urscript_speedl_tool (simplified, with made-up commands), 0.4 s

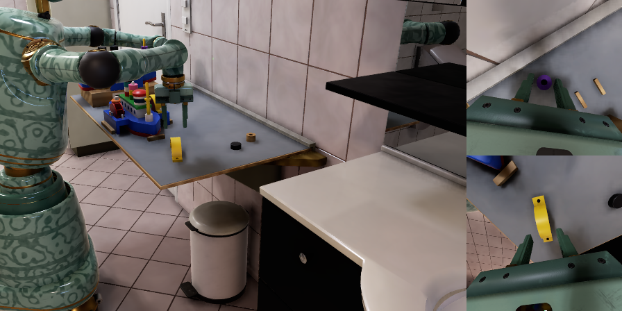R -171 459 1274, 1 100 0, 98 -1 20, 48. L -234 537 2027, 47 88 -10, -21 0 -98, 41. Base. Camera 1331, 1 40 91, 100 -2 0

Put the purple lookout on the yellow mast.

right: speedl(in_tool([0.000, 0.001, 0.001, 0.00, 0.00, 0.02]), a=5)
right: rq_move(145)
left: speedl(in_tool([0.001, -0.001, 0.000, 0.00, 0.00, 0.00]), a=5)
left: rq_move(200)
set_base([0.000, 0.000, 0.000])
